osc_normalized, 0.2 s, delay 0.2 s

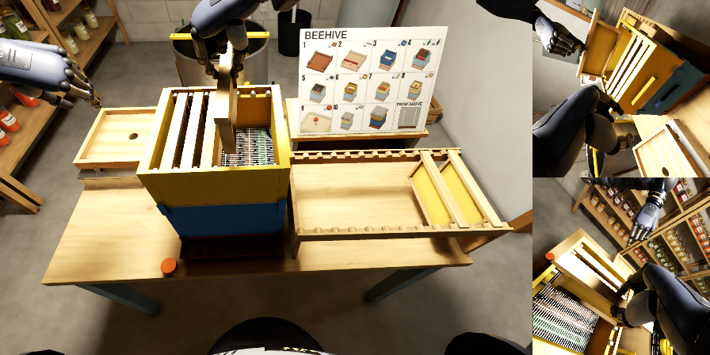R 533 58 459, 18 0 -98, -1 100 0, 7, tips 17 31 124, 17 62 126, 6 45 63, -10 43 56, -22 42 51. L 528 336 401, 43 0 -91, -2 100 0, 22, tips 15 -21 124, 15 -73 126, 6 -44 74, -10 -40 66, -22 -39 59. Base. Camera 124 -1 703, 59 -2 -81, -4 -100 0

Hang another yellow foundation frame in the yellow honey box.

[0.000, 0.000, 0.000, 0.000, 0.000, 0.000, 1.00, 0.000, 0.000, 0.000, 0.000, 0.000, 0.000, 0.000, 0.000, 0.000, 0.000, 0.000, 0.000, 0.000, 0.000, 0.000, 0.000, 0.000, 0.000, 0.000, 0.000, 0.000, 0.54, 0.000, 0.000, 0.000, 0.000, 0.000, 0.000, 0.000, 0.000, 0.000, 0.000, 0.000, 0.000, 0.000, 0.000, 0.000, 0.000, 0.000, 0.000]
